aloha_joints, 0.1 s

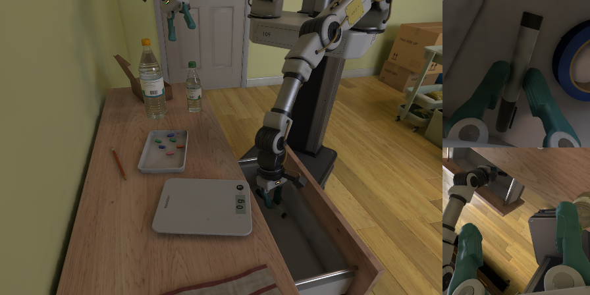R joints 15 21 -6 108 45 54 134, 484 -223 459, 27 48 -83, 3 -87 -49, 72. L joints -16 102 -21 39 13 37 79, 559 154 60, 8 20 -98, 93 -37 0, 14. Torso joints 557. Camera 1074 334 627, -66 -47 -58, -58 82 1
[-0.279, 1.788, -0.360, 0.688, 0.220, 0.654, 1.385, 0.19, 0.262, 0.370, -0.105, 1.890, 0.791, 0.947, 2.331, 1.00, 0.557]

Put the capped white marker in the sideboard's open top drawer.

[-0.279, 1.784, -0.357, 0.692, 0.216, 0.654, 1.385, 0.00, 0.268, 0.369, -0.099, 1.888, 0.787, 0.949, 2.334, 1.00, 0.552]
